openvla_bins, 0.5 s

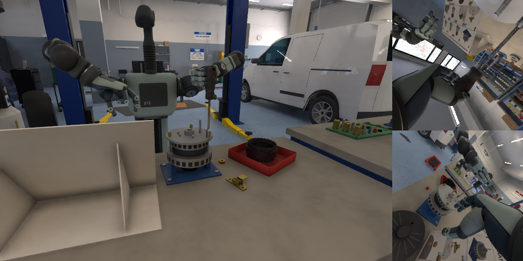R -224 -64 615, 21 91 35, 96 -26 12, 53, tips 13 7 104, 20 72 105, 6 72 106, -8 34 55. L 41 -149 606, 45 29 -85, 89 -13 43, 26, tips 12 -19 104, 16 -57 105, 3 -58 105, -11 -58 102. Base. Camera 384, 1 -95 -33

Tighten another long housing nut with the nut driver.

128 128 128 128 128 128 169 128 128 128 128 128 128 128 128 128 128 128 128 127 127 126 132 88 114 35 128 128 128 128 128 128 128 128 128 128 128 128 128 128 128
